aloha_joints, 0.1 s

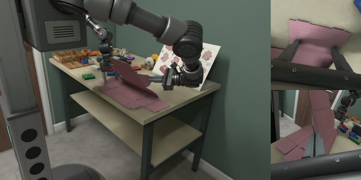R joints 69 33 -127 62 17 79 25, 474 -180 133, -46 87 -18, 70 48 53, 2. L joints 73 32 -115 97 -44 -11 61, 456 177 17, 0 -25 -97, 100 2 0, 80. Torso joints 840. Base. Camera -215 -874 521, 58 69 -42, 77 -63 3
[1.280, 0.557, -2.005, 1.697, -0.775, -0.194, 1.061, 0.72, 1.213, 0.584, -2.220, 1.082, 0.292, 1.382, 0.432, 0.02, 0.840, 0.000, 0.000, 0.000]

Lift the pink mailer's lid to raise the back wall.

[1.267, 0.555, -2.007, 1.678, -0.760, -0.190, 1.047, 0.73, 1.214, 0.424, -2.193, 0.811, 0.164, 1.639, 0.540, 0.00, 0.839, 0.000, 0.000, 0.000]
